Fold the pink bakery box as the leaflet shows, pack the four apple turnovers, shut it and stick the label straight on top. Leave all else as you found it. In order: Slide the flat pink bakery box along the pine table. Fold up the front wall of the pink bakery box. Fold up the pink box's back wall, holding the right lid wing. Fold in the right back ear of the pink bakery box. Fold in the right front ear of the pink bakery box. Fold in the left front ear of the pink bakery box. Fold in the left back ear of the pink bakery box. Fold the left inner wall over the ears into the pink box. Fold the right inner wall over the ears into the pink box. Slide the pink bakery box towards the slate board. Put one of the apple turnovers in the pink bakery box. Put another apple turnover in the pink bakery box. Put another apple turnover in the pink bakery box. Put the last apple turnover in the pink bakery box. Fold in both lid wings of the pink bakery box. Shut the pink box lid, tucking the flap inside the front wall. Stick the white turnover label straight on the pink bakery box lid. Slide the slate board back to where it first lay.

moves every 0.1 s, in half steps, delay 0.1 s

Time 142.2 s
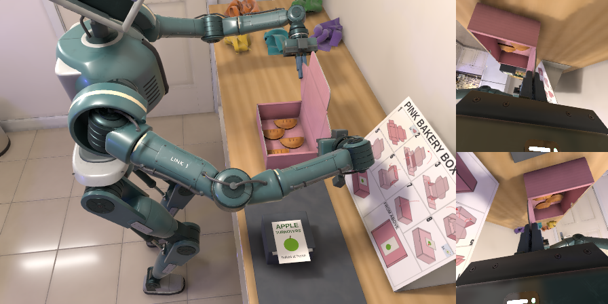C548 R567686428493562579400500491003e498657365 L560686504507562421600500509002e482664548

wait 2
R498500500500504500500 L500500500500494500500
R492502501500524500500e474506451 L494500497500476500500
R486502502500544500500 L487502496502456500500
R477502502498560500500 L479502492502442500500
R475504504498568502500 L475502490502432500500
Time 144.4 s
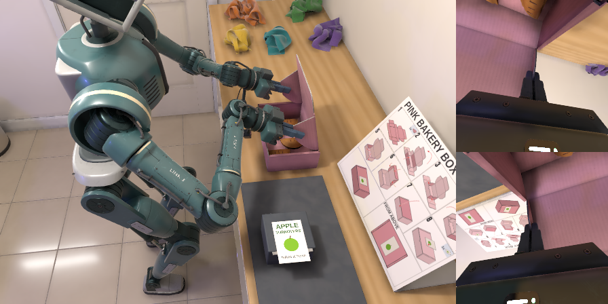C548 R551689437593538500501498600002e488678364 L546689492591537517480504598002e460695543

R480526499505496460500e470526487 L480532499508504463500
R482526499504496462500 L482532499508504463500
R488518500502496476500 L490524498506504477500
R496508501502498490500 L496514497
hold
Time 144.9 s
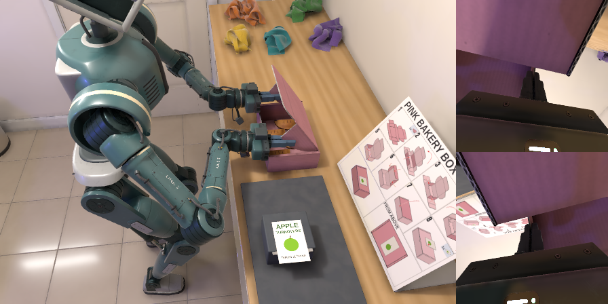C548 R546695436600505503497496600002e480685361 L541694491599505514486505599002e447700548

hold
L502508498502500502540
L502508498502500502540
L504504501502498502540
L502500500502498502534
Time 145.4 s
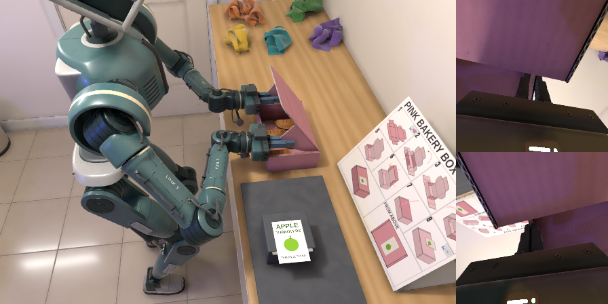C548 R546695436600505503497496600002e480685361 L541695491599505514486505599016e447700547

hold
L502500502500500500500
hold
hold
L496500499
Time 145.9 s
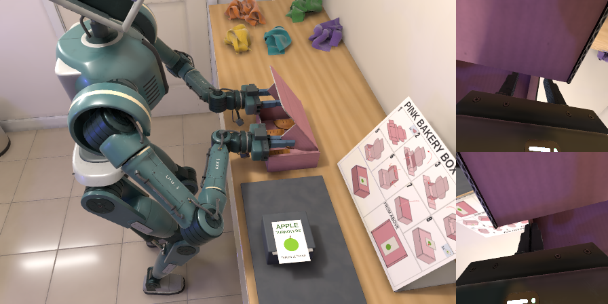C548 R546695436600505504497496600002e480685361 L541695491599505515485504599050e447700547

L467498492e489502506
L437496491500502500500
L441496524499518506500e448476566
L466496569498538512500
L494486584507546519500
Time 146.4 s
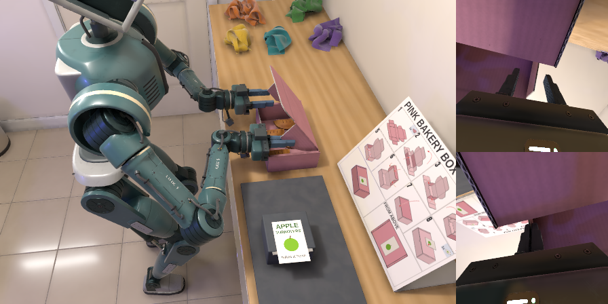C548 R546695436600505504496496600002e480685361 L532695492599507510490504599050e441699553

L516472572524544528500
L533460556535538530500
L533452542537534531500
L527450529537530531500
L523446518540528529500
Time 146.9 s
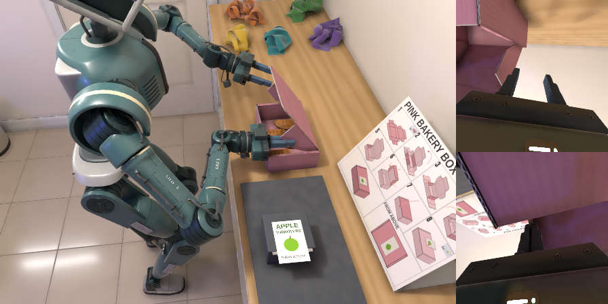C548 R546695436600505504497496600002e480685361 L535687509592532478527485595050e438666580

L519442507540530529500
L515436496541534531500
L513432486543536534500
L514428476547540536500
L516428464552544539500
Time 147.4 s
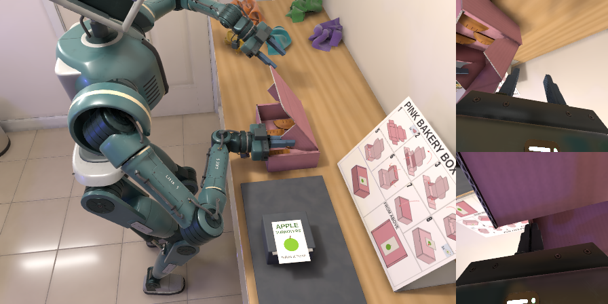C548 R546695436600505504497496600002e480685361 L540672510572564473558465573050e451647581

Re500500500 L518440442554546540500e626428414
L518458418552544539500
L517470387550540537500
L512478368547536534500
L504490383534528524500
